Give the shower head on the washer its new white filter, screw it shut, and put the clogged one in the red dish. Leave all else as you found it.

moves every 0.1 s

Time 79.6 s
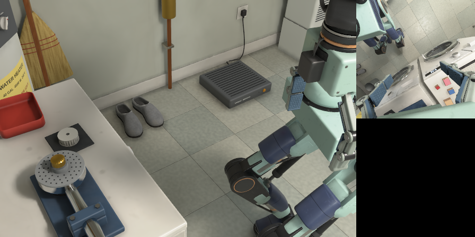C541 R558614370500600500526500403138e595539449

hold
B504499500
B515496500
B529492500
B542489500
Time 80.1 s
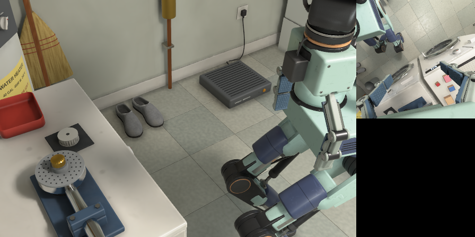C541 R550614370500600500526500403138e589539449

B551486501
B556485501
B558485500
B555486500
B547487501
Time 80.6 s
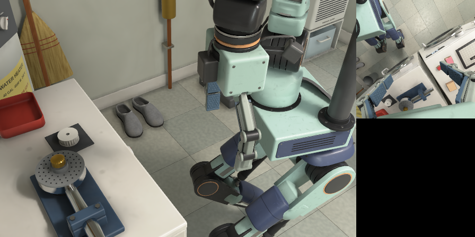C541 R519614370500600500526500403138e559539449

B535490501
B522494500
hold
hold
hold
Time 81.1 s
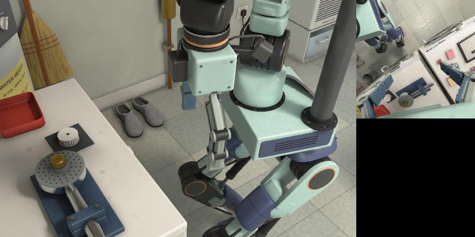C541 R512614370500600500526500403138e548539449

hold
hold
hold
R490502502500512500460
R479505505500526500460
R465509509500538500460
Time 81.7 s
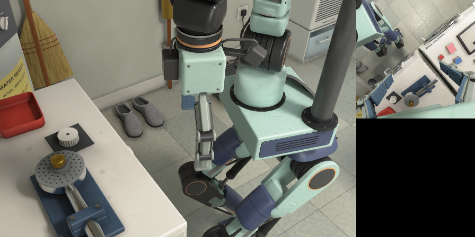C541 R507615371500600500507500400133e547539448

R456511511500545500460
R448512512500548500460
R447513512500548501460
R447513513500549501460
R447514513500549501467
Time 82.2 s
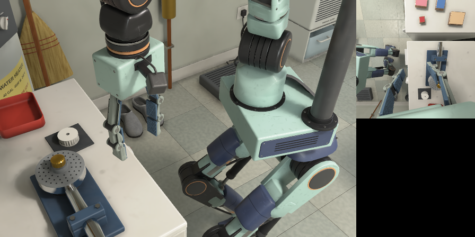C541 R481621377500600500427500431064e539542441

R448514513500548501500
R448514513500549501500
R448514513500549501500
R449514512500549501500
R453514511500549501500
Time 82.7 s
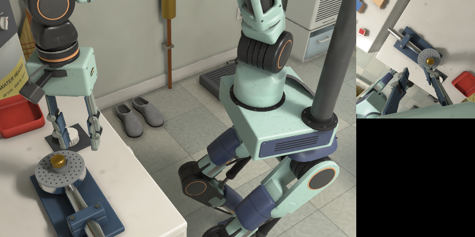C541 R452629384501600500401501516046e525549429

R461512509500549501500
R472510507500549501500
R482507504500547502500
R490504502500537502500e499507489
R495503501500525501500e505508483
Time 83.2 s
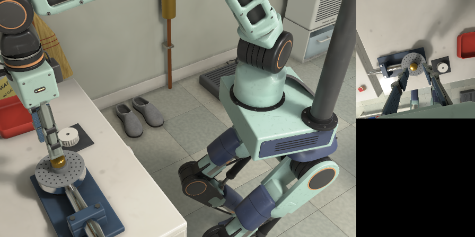C541 R438634387500600500446500584046e518556422

R498502501500513500500e506507484
hold
hold
hold
hold
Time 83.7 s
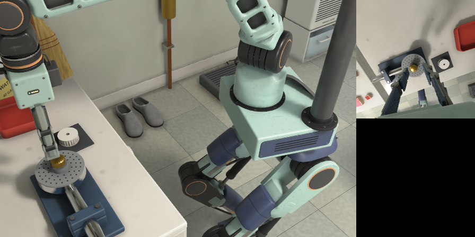C541 R438634387500600500456500590046e519558418

R505505497
R510510495
R508515496e508500494
R503518499
R500517499
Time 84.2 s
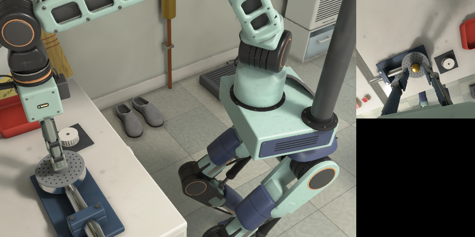C541 R441641386500600500456500590046e522558416

R500512500
R500506500
R500502500
hold
R500500500500500500460
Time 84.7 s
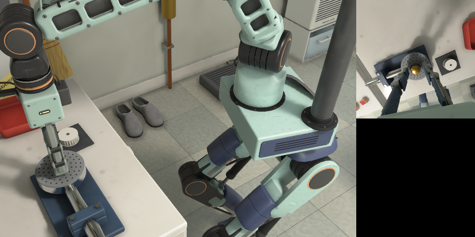C541 R441644386500600500456500590046e521559415

R500499500500500500460
R500500500500500500460
R500500500500500500463
hold
hold
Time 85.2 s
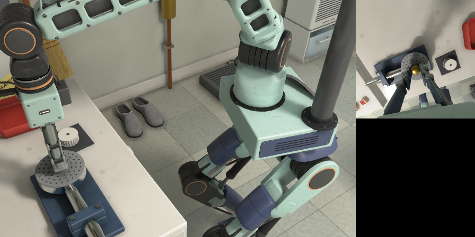C541 R441644386500600500456500590027e521559415

hold
hold
hold
hold
R500500500500488500500
R500500500500475500500
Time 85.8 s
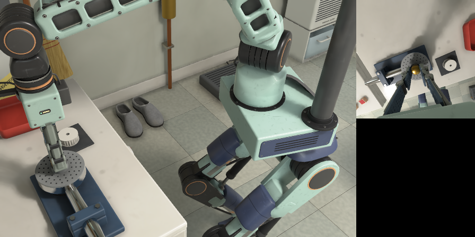C541 R441644386500600500450500587026e521559415

R500500500500461500500
R500500500500451500500
R500500500500446500500
R500500500500445500500
R500500500500444499500
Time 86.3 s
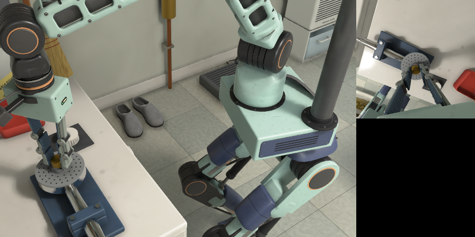C541 R441643385500600500401500517026e519556421

R500500500500445499500
R500500500500445499500
R500500500500445499500
R500500500500445499500
R500500500501446499500
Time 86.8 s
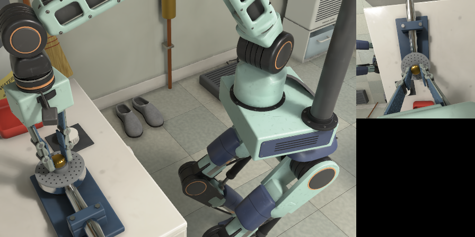C541 R441643386499600500435499424026e516555427

R500500500501446499500
R500501500501444499500
R500501500500444499500
R500501500500446499500
R500501500500446499500
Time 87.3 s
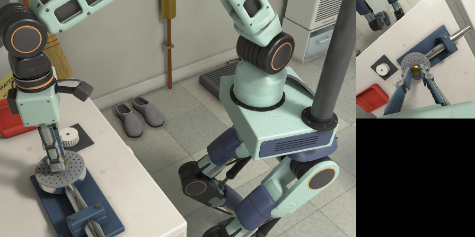C541 R441643386500600500531500405026e513554431

R500501499500445500500
R500501499500445500500
R500501499500444500500e496501505
R500501499500444500500
R500501499500446499500
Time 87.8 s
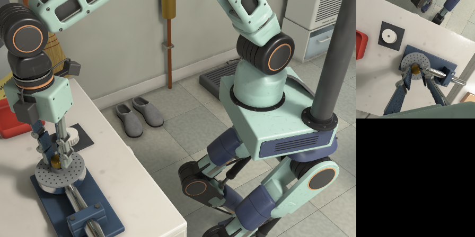C541 R441643386500600500597500477026e510554435

R500501499500445499500
R500501499500445499500
R500501499500445499500
R500501499500444499500
R500501499500446499500
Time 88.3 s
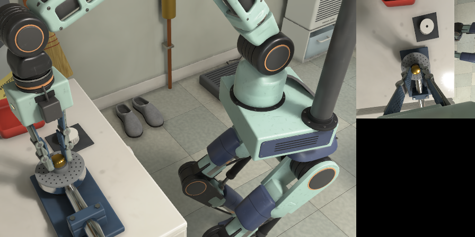C541 R441643386499600500570500572026e507555440

R500501499500446499500
R500501499500444499500
R500501499500445499500
R500501499500446500500
R500500499500448500500
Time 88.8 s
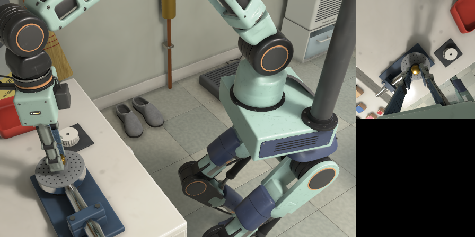C541 R441643386500600500475500597026e503556445

R500501499500459500500
R500501499500472500514
R500501500500486500500
Re497501504
hold
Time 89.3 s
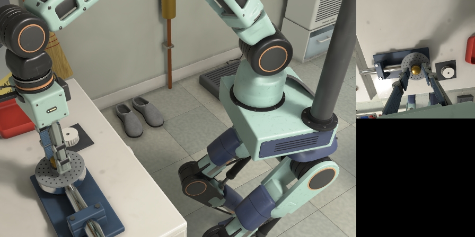C541 R441643385500600500435499576040e501557447

hold
hold
R500499500500511500500
R500499501500525500500
R500500501500539500500
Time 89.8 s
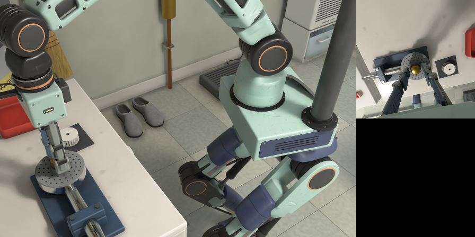C541 R441643386500600500449500586040e501557447

R499500501500549500500
R500500500500553500500
R500500500500554500500
R500500500500556500500
R500500499500555500500
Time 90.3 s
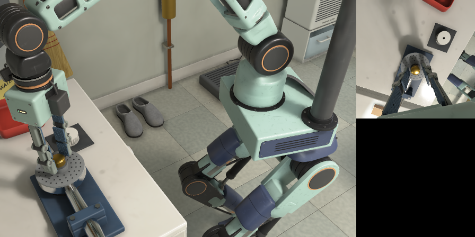C541 R441643386500600500543500590040e505555443

R500500499500555500500
R500500500501555500500
R500500500501554500500
R500500500500554501500
R500500500500555501500
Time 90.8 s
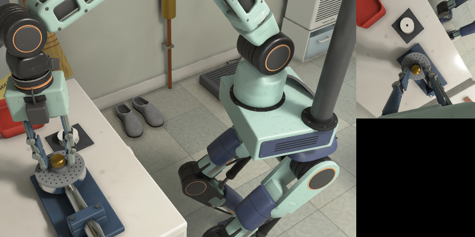C541 R441643386500600500599500510040e508554438

R500500500500555500500
R500500500500555500500
R500500500500555500500
R500500500500554500500
R500500500500555500500
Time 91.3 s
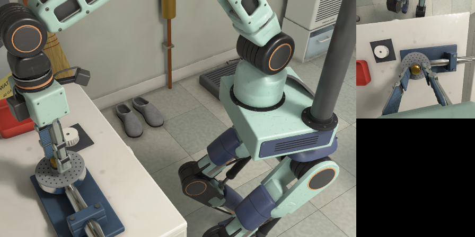C541 R441643386500600500560500420040e511554434

R500500500500555500500
R500500500500555500500
R500500500500555500500
R501500500500555500500
R501500500501555501500
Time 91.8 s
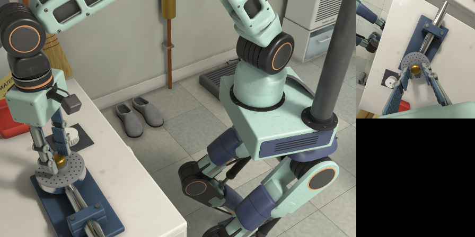C541 R441643386500600500463500407040e514555429

R500500500501555501500
R500500499500554500500
R500500500500554500500
R500500500500556501500
R500500500500555501500
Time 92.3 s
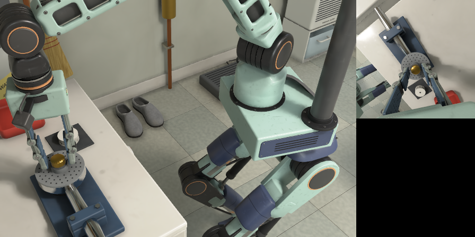C541 R441643386500600500401500484040e517555424

R500500500500555501500
R500500500500555500500
R500500500500555500500
R499500500500552501500
R500500499500541501500
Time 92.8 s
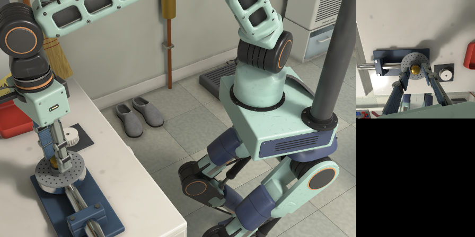C541 R441643386500600500434500576040e519557419

R501500500500527500500e506504488
R500500500500513500500
R500500499500504500500
hold
R500500501500500500460
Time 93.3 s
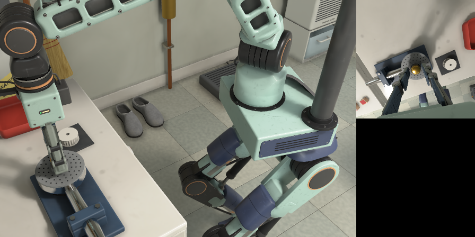C541 R441643385500600500456500590040e521558416

R500500500
hold
hold
hold
hold
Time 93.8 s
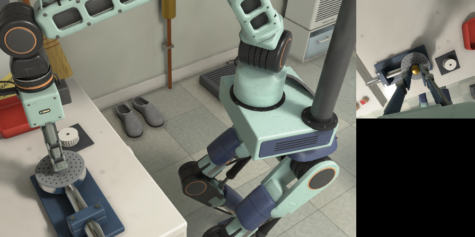C541 R441643386500600500456500590026e521558416

R500500500500498500500
R500500500500489500500
R500501500500476500500
R500501500500461500500
R500501500500451500500
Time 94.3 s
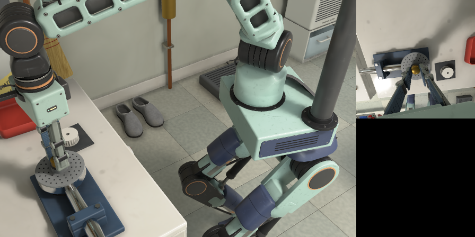C541 R441643386500600500428500569026e520557418

R500501500500447499500
R500501500500445499500
R500501500500445499500
R500501500500445499500
R500501500500446499500
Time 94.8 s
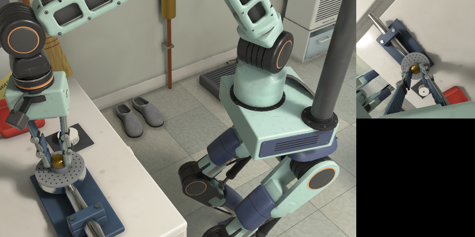C541 R441643386500600500403500476026e517555424

R500501500500445499500
R500501500500445499500
R500501500500445499500
R499501500500445499500
R499501500500445499500
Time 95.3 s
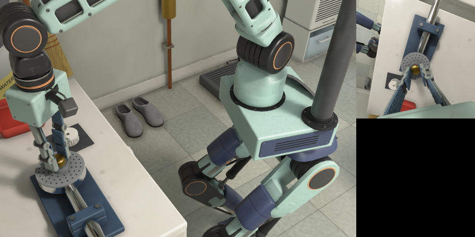C541 R441643386499600500470500405026e514554429

R499501500500445499500
R499501500501445499500
R499501500500446500500
R499501500500445500500
R499501500500445500500e496501505
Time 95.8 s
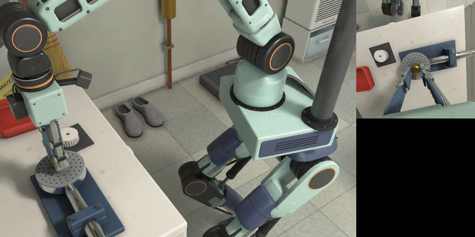C541 R441643386500600500567500425026e511554434

R499501500500445500500
R499501500500445500500
R499501500500445500500
R499501500500445500500
R499501500500446500500
